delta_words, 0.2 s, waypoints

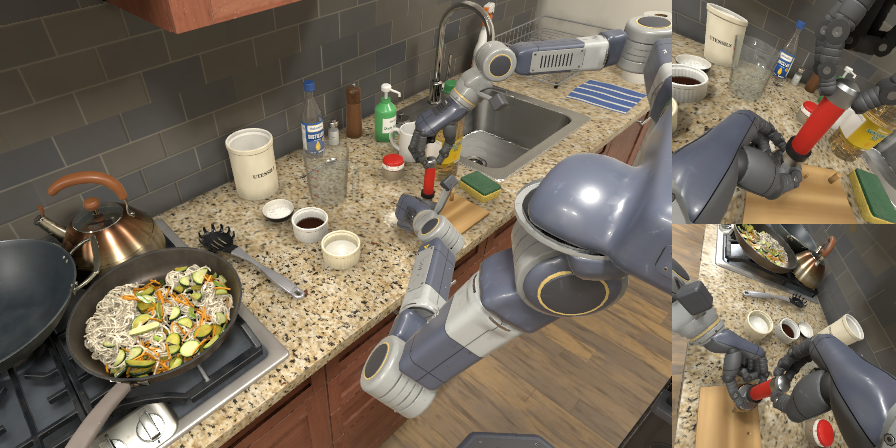R 189 560 880, -1 100 0, -99 0 -14, 16, tips 15 31 123, 24 62 125, 6 63 124, -10 40 63, -21 39 57. L 185 681 878, 49 49 73, 83 1 -56, 16, tips 18 -25 125, 16 -68 125, 7 -43 73, -9 -40 64, -21 -40 58. Base. Camera 759, -3 64 77, 100 4 0

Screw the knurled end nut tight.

R up 1 away 1 cw 17 close 15t503524491i497486495m499487495r500500498l501500498 L left 1 down 7 tipnear 1 close 1t497498500i498499500m500500499r500500499l500500500 B500500500
